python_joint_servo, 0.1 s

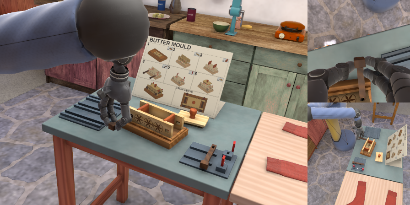R joints 15 109 -21 126 -70 14 59, 470 -597 71, 5 9 -99, 43 90 10, 18, tips 0 -19 176, 15 21 178, -15 21 178. Torso joints 572. Base. Camera -415 -999 652, 85 26 -45, 32 -95 7
arm.servo_j([0.262, 1.901, -0.366, 2.206, -1.220, 0.246, 1.026])
arm.gripper.move(0.018)
arm.move_thumb(0.000, -0.019, 0.176)
arm.move_index(0.015, 0.021, 0.178)
arm.move_middle(-0.015, 0.021, 0.178)
torso.move(0.572)
base.move(0.000, 0.000, 0.000)

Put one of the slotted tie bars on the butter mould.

arm.servo_j([0.155, 1.915, -0.284, 2.166, -1.192, 0.259, 1.010])
arm.gripper.move(0.003)
arm.move_thumb(0.000, -0.008, 0.171)
arm.move_index(0.015, 0.011, 0.174)
arm.move_middle(-0.015, 0.009, 0.174)
